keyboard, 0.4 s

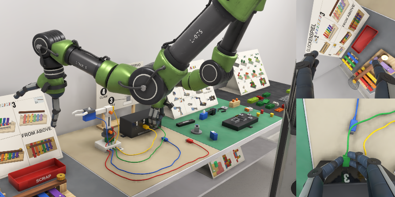R 71 652 1552, -8 99 -7, -58 -10 -81, 9, tips 0 -13 144, 12 13 146, -12 14 147. L -345 406 1051, -52 82 24, 79 57 -22, 126, tips 0 75 145, 12 -74 147, -12 -74 147. Base. Camera 706, 2 32 95, 100 -5 0

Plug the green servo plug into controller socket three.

R> a8 w7 x9
